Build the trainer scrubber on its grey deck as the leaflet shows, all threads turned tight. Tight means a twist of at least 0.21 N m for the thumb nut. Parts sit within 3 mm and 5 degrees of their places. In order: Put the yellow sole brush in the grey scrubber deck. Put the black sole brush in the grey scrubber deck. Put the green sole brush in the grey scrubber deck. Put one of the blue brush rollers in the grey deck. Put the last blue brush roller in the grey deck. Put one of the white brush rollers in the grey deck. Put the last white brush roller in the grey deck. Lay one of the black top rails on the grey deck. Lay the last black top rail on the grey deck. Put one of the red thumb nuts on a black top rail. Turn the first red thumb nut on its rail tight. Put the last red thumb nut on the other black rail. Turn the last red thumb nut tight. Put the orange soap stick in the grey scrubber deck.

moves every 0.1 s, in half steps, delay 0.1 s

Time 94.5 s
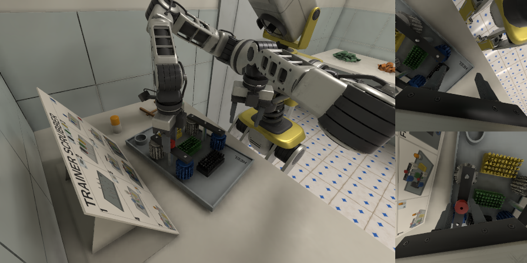C538 R487604361500600500518500598038e474526428 L544592380500600500599500483068e562537310

R500502500500386500500
R500500500500388500500e491516505
R500500500500388500500
R500500500498386499500
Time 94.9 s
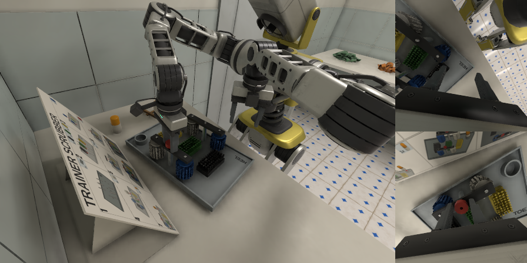C538 R487604361500600500437500578038e471530429 L544592380500600500599500483068e562538310

R500500500498386499500
R500500500500386500500
R500500500500386500500e496512500
R500500500500388500500
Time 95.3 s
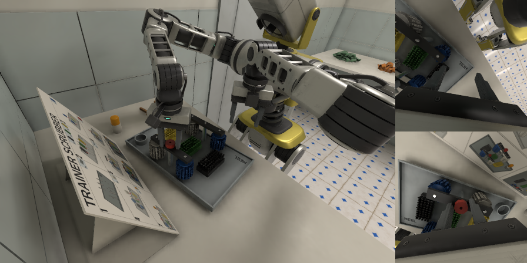C538 R487604361500600500400500502038e469535430 L544592380500600500599500483068e562538310

R500500500500388500500
R500502500500386500500
R500500500500386500500
R500500500500386500500e497508501
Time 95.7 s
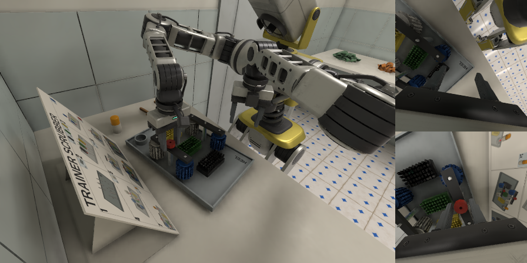C538 R487604361500600500434500425038e468538430 L544592380500600500599500483068e562537310

R500500500500386500500
R500500500500386500500
R500500500500386500500
R500500500500388500500
